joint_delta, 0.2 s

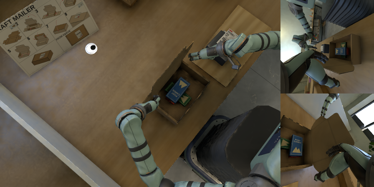R joints 41 40 -28 121 69 -92 38, 488 -113 208, 21 -3 -98, 70 71 13, 67, tips 13 -1 105, 18 79 106, 4 79 105. L joints 49 44 -18 86 128 -106 -62, 538 187 229, 42 -25 -87, 50 86 0, 66, tips 12 0 105, 18 -79 105, 3 -79 105. Torso joints 256. Base. Camera 417 378 1422, 13 -17 -98, -77 -64 0

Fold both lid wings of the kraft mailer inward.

R501536521469582584296501t500500500i500500500m500500500 L500500500500500500500501t500500500i500500500m500500500 B500500500
